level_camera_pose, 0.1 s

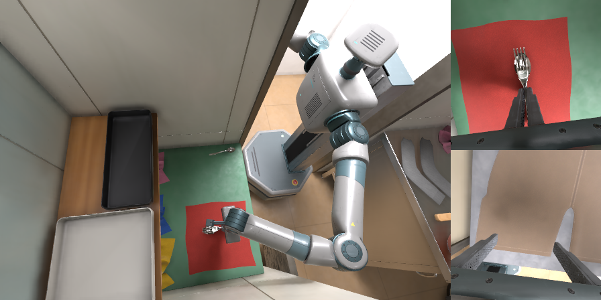R 95 920 810, 0 100 0, -14 0 99, 128. L 114 1011 77, -5 100 0, -16 -1 99, 6. Base. Camera 1850, 11 91 40, 99 -12 0
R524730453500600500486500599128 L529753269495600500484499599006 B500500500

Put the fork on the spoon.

L528754269495600500484499599004
